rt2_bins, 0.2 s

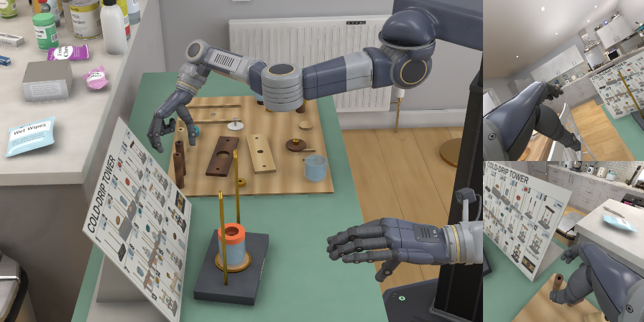R 356 -694 138, 29 34 -90, 76 -65 0, 68, tips 15 5 125, 24 89 126, 7 88 125, -10 40 66, -21 39 60. L 712 -67 289, 26 -68 -69, -43 56 -71, 96, tips 15 12 123, 21 -106 124, 4 -106 125, -13 -107 122, -28 -104 102. Base. Camera 1501 203 1013, -72 -44 -54, -50 86 -3

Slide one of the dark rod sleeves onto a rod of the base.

0 128 129 120 128 128 128 126 129 137 128 128 119 128 128 118 128 128 128 128 128 128 128 128 128 128 128 128 128 0 128 128 128 128 128 128 128 128 128 128 128 128 128 128 128 128 128 128
